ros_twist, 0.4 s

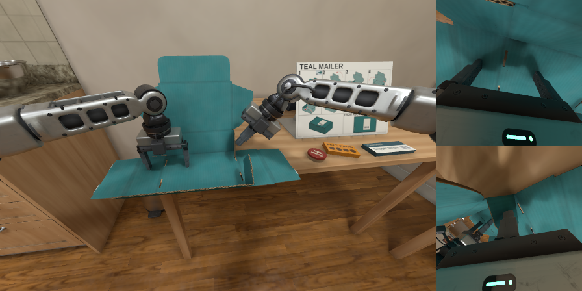R 516 -131 844, 13 55 -82, -30 -77 -56, 0. L 486 107 795, 1 0 -100, -1 -100 0, 109. Base. Head -7 36. Camera 126 -11 1119, 80 -10 -59, -12 -99 0

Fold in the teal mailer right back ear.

right_twist: {linear: {x: 0.055, y: 0.121, z: -0.052}, angular: {x: -0.30, y: 0.05, z: 0.25}}
right_gripper: {position: 0.000}
left_twist: {linear: {x: 0.000, y: 0.000, z: 0.000}, angular: {x: 0.00, y: 0.00, z: 0.00}}
left_gripper: {position: 0.110}
cmd_vel: {linear: {x: 0.000, y: 0.000}, angular: {z: 0.000}}
head: {pan: 0.00, tilt: 0.00}
